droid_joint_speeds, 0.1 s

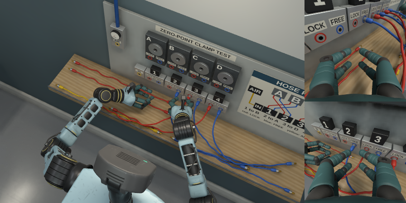R joints 33 2 -36 105 6 -74 108, 593 26 173, 77 35 -53, 41 -91 0, 17, tips 19 -17 131, 19 16 131, -19 17 131, -19 -17 131. L joints 22 34 -15 88 83 -51 39, 616 186 77, 60 -69 -41, -76 -65 0, 17, tips 19 16 131, 19 -17 131, -19 -17 131, -19 16 131. Torso joints 711. Base. Camera -239 -220 1559, 48 22 -85, 44 -90 2

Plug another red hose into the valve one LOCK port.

[0.00, 0.00, 0.00, 0.00, 0.00, 0.00, 0.00, 0.85, 0.000, 0.000, 0.000, 0.000, 0.000, 0.000, 0.000, 0.000, 0.000, 0.000, 0.000, 0.000, 0.02, 0.00, 0.00, -0.03, 0.02, -0.01, -0.02, 0.85, 0.000, 0.000, 0.000, 0.000, 0.000, 0.000, 0.000, 0.000, 0.000, 0.000, 0.000, 0.000, 0.000, 0.000, 0.000, 0.00]
